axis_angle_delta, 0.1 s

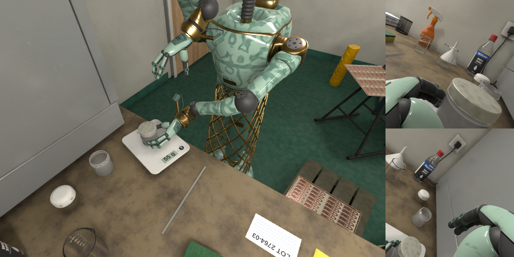R 389 -71 272, 15 -8 -99, 87 -46 17, 80, tips 13 -7 104, 18 86 105, 3 85 105. L 481 -123 44, 62 -74 -27, -77 -64 1, 52, tips 13 -7 104, 17 -71 105, 3 -72 105. Camera 795 304 607, -55 -41 -72, -58 81 -2

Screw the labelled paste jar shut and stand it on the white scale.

right position: 0.0 0.0 0.0; thumb: 0.0 0.0 0.0; index: 0.0 0.0 0.0; middle: 0.0 0.0 0.0
left position: 0.0 0.0 0.0; gripper: 5.3; thumb: 0.0 0.2 0.0; index: 0.0 -0.2 0.0; middle: 0.0 -0.2 0.0
